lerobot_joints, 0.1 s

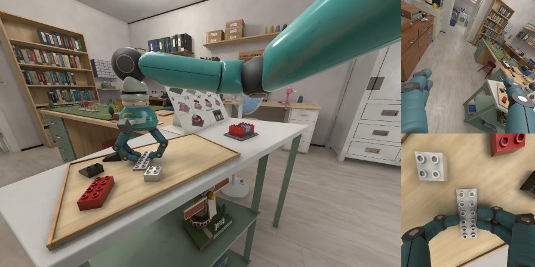R joints 74 53 -50 97 72 -96 5, 512 -189 14, 0 0 -100, 64 77 0, 25, tips 0 -21 129, 12 21 130, -12 20 131. L joints 1 61 131 144 -55 115 -34, 155 417 380, 93 1 -37, 15 -92 37, 126, tips 0 75 145, 12 -74 147, -12 -74 147. Torso joints 427. Base. Head -45 19. Camera 168 -66 203, 67 -67 -32, -71 -71 0
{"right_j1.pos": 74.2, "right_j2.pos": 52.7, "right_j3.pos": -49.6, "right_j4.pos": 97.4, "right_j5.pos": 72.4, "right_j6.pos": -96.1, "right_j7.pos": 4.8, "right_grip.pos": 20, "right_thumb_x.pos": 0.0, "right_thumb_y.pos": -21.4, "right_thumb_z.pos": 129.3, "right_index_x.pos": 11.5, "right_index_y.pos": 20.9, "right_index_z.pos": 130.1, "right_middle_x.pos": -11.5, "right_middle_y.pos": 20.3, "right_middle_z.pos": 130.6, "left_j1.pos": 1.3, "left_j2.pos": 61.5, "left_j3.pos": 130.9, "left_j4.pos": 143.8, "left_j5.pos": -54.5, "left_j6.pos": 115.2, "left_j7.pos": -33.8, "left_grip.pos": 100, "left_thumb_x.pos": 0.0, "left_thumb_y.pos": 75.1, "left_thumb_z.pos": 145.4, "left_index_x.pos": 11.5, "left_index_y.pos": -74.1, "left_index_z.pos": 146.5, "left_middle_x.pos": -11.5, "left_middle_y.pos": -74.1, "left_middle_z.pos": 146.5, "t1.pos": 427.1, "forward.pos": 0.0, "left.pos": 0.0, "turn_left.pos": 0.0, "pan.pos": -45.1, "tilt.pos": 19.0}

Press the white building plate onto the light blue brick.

{"right_j1.pos": 74.2, "right_j2.pos": 52.7, "right_j3.pos": -49.6, "right_j4.pos": 97.4, "right_j5.pos": 72.4, "right_j6.pos": -96.1, "right_j7.pos": 4.8, "right_grip.pos": 17, "right_thumb_x.pos": 0.0, "right_thumb_y.pos": -19.1, "right_thumb_z.pos": 128.8, "right_index_x.pos": 11.5, "right_index_y.pos": 19.1, "right_index_z.pos": 130.2, "right_middle_x.pos": -11.5, "right_middle_y.pos": 18.0, "right_middle_z.pos": 130.2, "left_j1.pos": 1.3, "left_j2.pos": 61.5, "left_j3.pos": 130.9, "left_j4.pos": 143.8, "left_j5.pos": -54.5, "left_j6.pos": 115.2, "left_j7.pos": -33.8, "left_grip.pos": 100, "left_thumb_x.pos": 0.0, "left_thumb_y.pos": 75.2, "left_thumb_z.pos": 145.4, "left_index_x.pos": 11.5, "left_index_y.pos": -74.1, "left_index_z.pos": 146.5, "left_middle_x.pos": -11.5, "left_middle_y.pos": -74.1, "left_middle_z.pos": 146.5, "t1.pos": 427.1, "forward.pos": 0.0, "left.pos": -0.2, "turn_left.pos": 0.0, "pan.pos": -45.0, "tilt.pos": 18.9}
